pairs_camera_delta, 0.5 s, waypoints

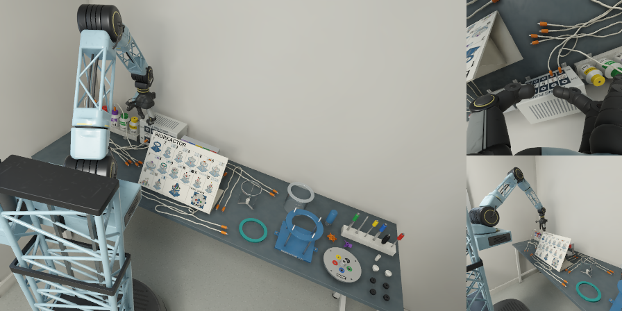R -473 -191 1650, -13 74 66, -68 -55 48, 30, tips 0 -28 158, 30 124 157, 0 25 160, -30 120 161. Base. Camera 2015, 17 -76 -62

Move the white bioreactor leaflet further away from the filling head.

position x=+1 y=+0 z=+1 rotation rx=-0.1 ry=+0.0 rz=-0.2 grip=+31 thumb thumb_x=+0 thumb_y=-25 thumb_z=+17 index index_x=+0 index_y=-13 index_z=+10 middle middle_x=+0 middle_y=+26 middle_z=+16 ring ring_x=+0 ring_y=-9 ring_z=+6 | base forward=+0 left=+0 turn_left=+0.0
